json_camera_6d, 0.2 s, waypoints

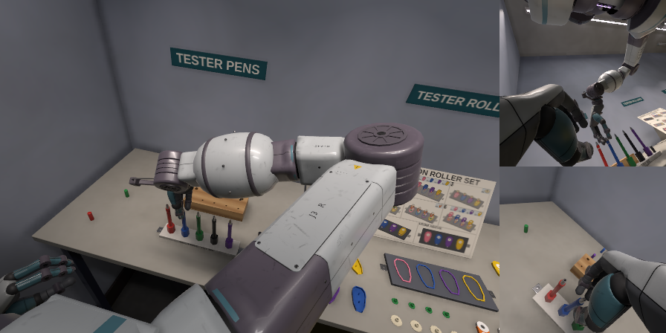R -222 142 796, -7 86 51, 0 -51 86, 21, tips 21 37 153, 34 79 154, 9 79 154. L -469 280 616, 71 -12 69, -28 86 43, 30, tips 22 -33 154, 30 -83 155, 6 -84 154. Base. Camera 1598, 8 -80 -60
{"right": {"position": [-0.222, 0.142, 0.796], "rotation": [-0.997, -0.062, -0.038, -0.001, -0.512, 0.859], "gripper": 0.021, "thumb": [0.021, 0.037, 0.153], "index": [0.034, 0.079, 0.154], "middle": [0.009, 0.079, 0.154]}, "left": {"position": [-0.469, 0.280, 0.616], "rotation": [0.646, 0.499, -0.578, -0.278, 0.859, 0.431], "gripper": 0.030, "thumb": [0.022, -0.033, 0.154], "index": [0.030, -0.083, 0.155], "middle": [0.006, -0.084, 0.154]}, "base": [0.000, 0.000, 0.000]}

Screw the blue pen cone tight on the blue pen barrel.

{"right": {"position": [-0.220, 0.138, 0.795], "rotation": [-0.929, 0.150, -0.338, -0.366, -0.496, 0.787], "gripper": 0.022, "thumb": [0.021, 0.037, 0.153], "index": [0.034, 0.079, 0.154], "middle": [0.009, 0.079, 0.154]}, "left": {"position": [-0.470, 0.280, 0.616], "rotation": [0.646, 0.498, -0.578, -0.278, 0.859, 0.430], "gripper": 0.030, "thumb": [0.022, -0.033, 0.154], "index": [0.030, -0.083, 0.154], "middle": [0.006, -0.083, 0.154]}, "base": [0.000, 0.000, 0.000]}
